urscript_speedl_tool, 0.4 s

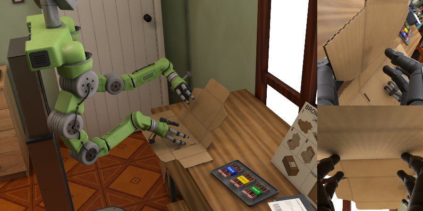R 18 1032 1657, 80 52 29, -34 0 94, 107, tips 18 -60 146, 18 62 146, -18 60 146, -18 -60 147. L 95 944 1831, 53 54 -65, -35 -56 -75, 49, tips 18 33 147, 18 -32 146, -18 -34 147, -18 33 147. Base. Camera 1842, -4 46 89, 100 8 0

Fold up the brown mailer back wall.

speedl(in_tool([0.000, 0.000, 0.000, 0.00, 0.00, 0.00]), a=5) # right
rq_move(49) # right
set_thumb([0.000, 0.000, 0.000]) # right
set_index([0.000, -0.005, 0.003]) # right
set_middle([0.000, 0.000, 0.000]) # right
set_ring([0.000, 0.000, 0.000]) # right
speedl(in_tool([-0.061, 0.069, -0.047, -0.04, -0.05, 0.68]), a=5) # left
rq_move(155) # left
set_thumb([0.000, 0.000, 0.000]) # left
set_index([0.000, 0.000, 0.000]) # left
set_middle([0.000, 0.002, -0.002]) # left
set_ring([0.000, 0.000, 0.000]) # left
set_base([0.000, 0.000, 0.000])
